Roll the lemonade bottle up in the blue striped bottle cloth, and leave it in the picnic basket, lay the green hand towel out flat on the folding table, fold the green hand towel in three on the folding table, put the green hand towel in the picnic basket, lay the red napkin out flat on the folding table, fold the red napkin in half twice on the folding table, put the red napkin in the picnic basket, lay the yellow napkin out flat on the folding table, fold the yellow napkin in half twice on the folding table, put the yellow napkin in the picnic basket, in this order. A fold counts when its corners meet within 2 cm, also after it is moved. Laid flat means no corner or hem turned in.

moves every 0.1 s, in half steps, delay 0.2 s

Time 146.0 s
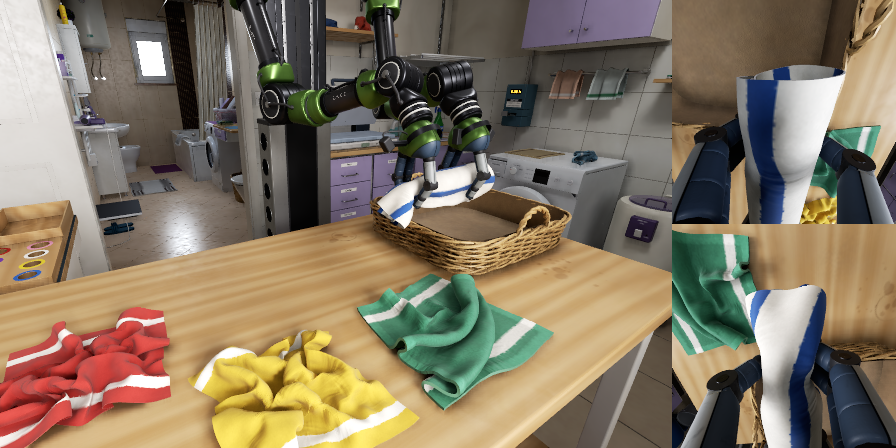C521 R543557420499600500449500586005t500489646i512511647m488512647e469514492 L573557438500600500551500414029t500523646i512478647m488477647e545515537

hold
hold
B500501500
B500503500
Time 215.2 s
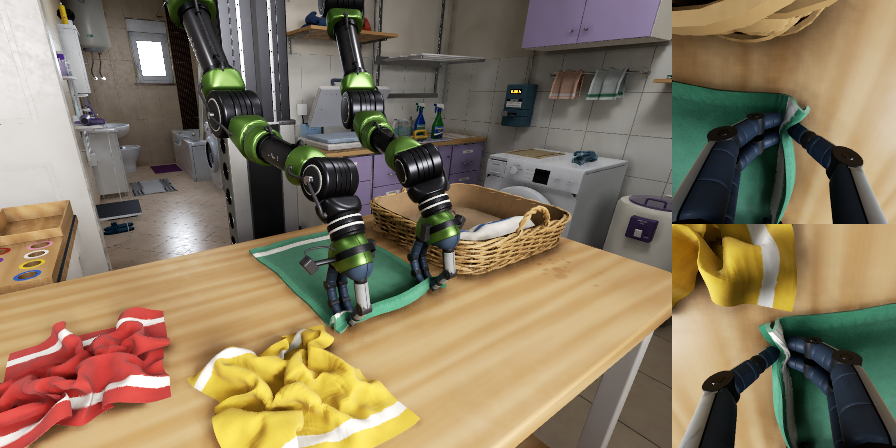C521 R509597379498600504447495585007t500486646i512511646m488510646e446519456 L551597408497600504557505418005t500512646i512490646m488490646e520519501

Ri500495500m500495500 L497506507t500498499i500506500m500505500
Ri500495500m500499500 Lm500503500
R496506503i500495500 Lt500493497i500504498m500504498
Rt500502500i500495500 Lt500480491i500512494m500512494
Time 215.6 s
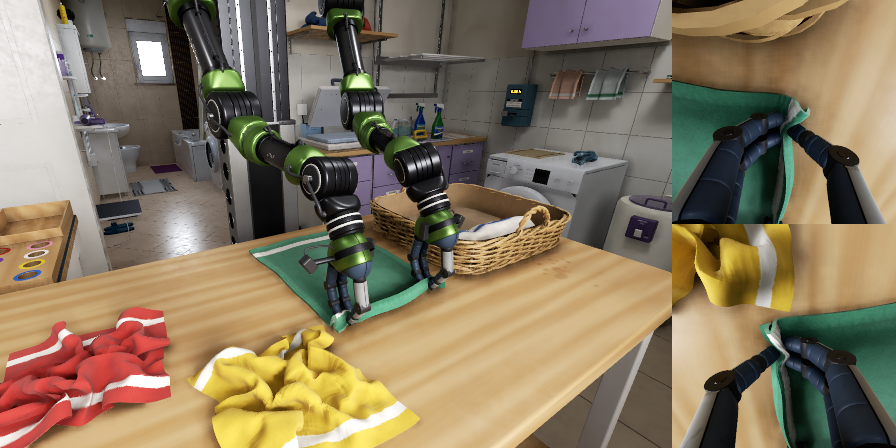C521 R508597380498600504447495585005t500486646i512508647m488508647e446519456 L551597408497600504557505418002t500511647i512492647m488492647e520519501

Ri500497500m500499500 Lt500470484i500520489m500519490
Rt500512495i500492496m500491496 Lt500468480i500523487m500523487
Rt500523489i500483491m500482492
Rt500531482i500476486m500475487
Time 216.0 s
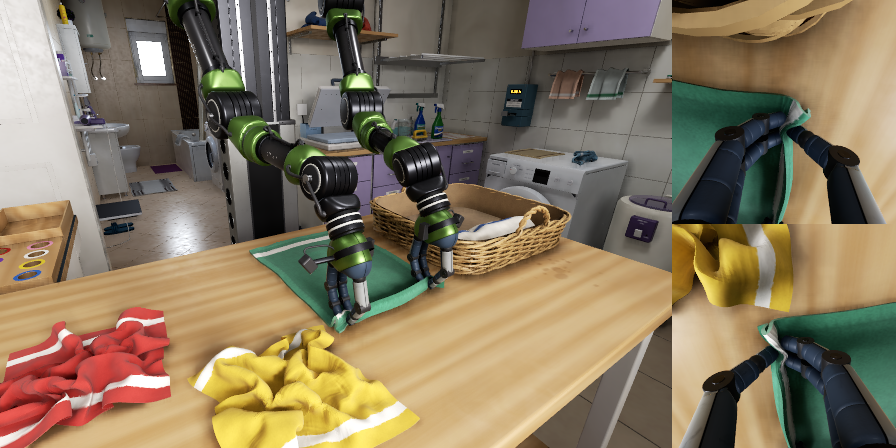C521 R508597380497600504447495585004t500485646i512505647m488508647e446519456 L551597408497600504557505418000t500510646i512494647m488494647e520519501

Rm500478488
Rt500528483i500478487
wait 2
R497492505498500498500t500527484i500478488 L497494507498500498500
R495478507 L495480509
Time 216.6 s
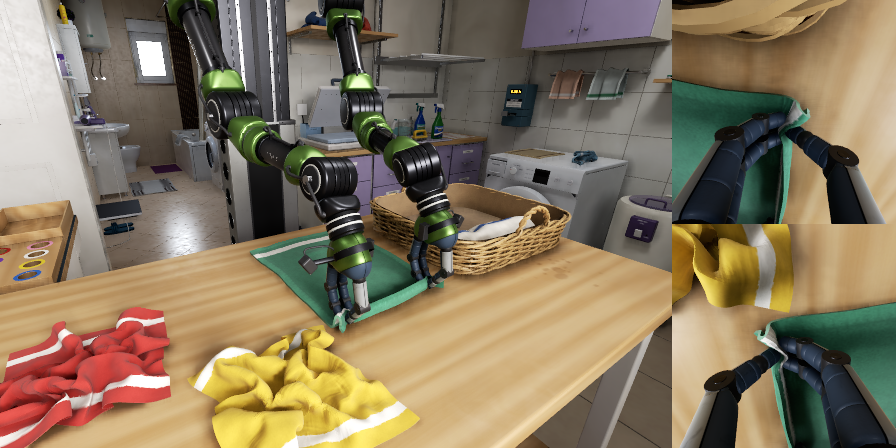C521 R508597380497600504447495585000t500489644i512503646m488504645e445519456 L551597408497600504557505418000t500508645i512494647m488494646e520519501

R494468511495500497500 L494468513495498497500
R492460513495500497500 L492460515495498495500
R491458518495500497500 L489458518493498495500
R489458520493500497500 L487458518493500495500
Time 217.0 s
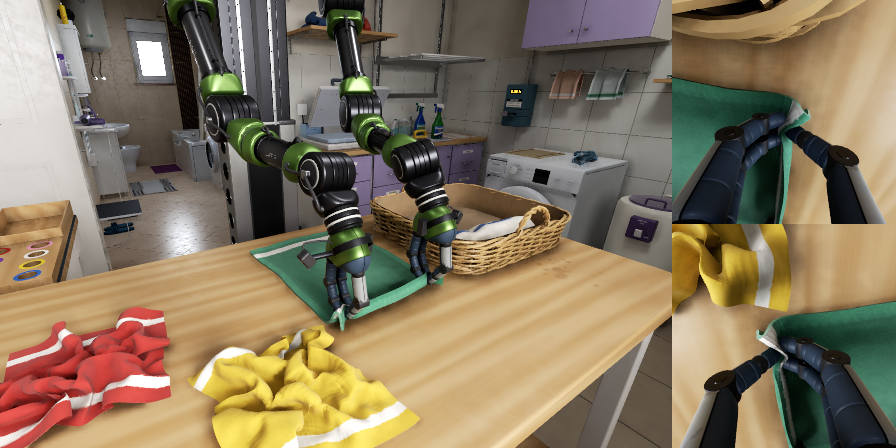C521 R508594380498600503447497585000t500489644i512503646m488504645e444521458 L550594409498600503557504418000t500508645i512494647m488494646e519521504

R487460522493500495500 L484460523493500495500
R484460525491500493500 L482462527493500493500
R481462530491500493500 L479462532491500493500
R475464535491500493500 L476464536491500493500
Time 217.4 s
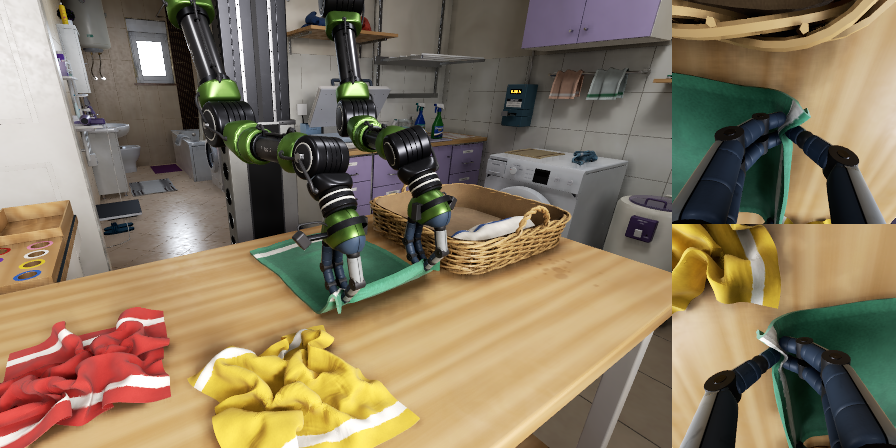C521 R506588383501600499447501585000t500489644i512503646m488504645e440525463 L548588412501600499557499418000t500508645i512494647m488494646e517525510

R474468537489500494500 L474468539489500494500
R472472539489500494500 L472474541488500492500
R472478539488500492500 L472478541488500492500
R472482541488500492500 L471482543488500492500
